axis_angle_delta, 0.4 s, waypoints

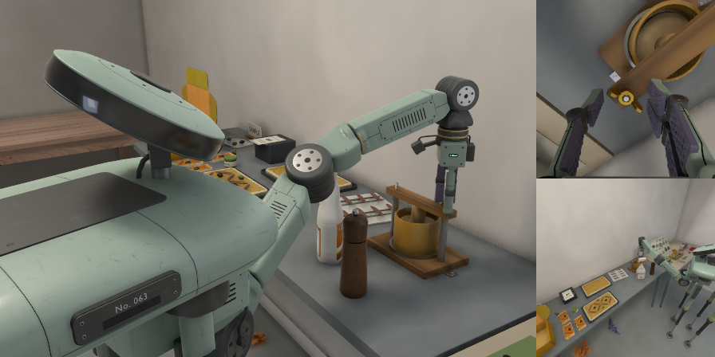R 826 -117 175, 0 0 -100, 84 54 0, 54. Base. Camera -223 -600 621, 66 67 -33, 70 -71 -3

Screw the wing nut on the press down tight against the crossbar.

position: -0.1 -0.1 0.0; rotation: 0.00 0.00 1.00 15.5; gripper: 1.4
base: 0.0 0.0 0.0
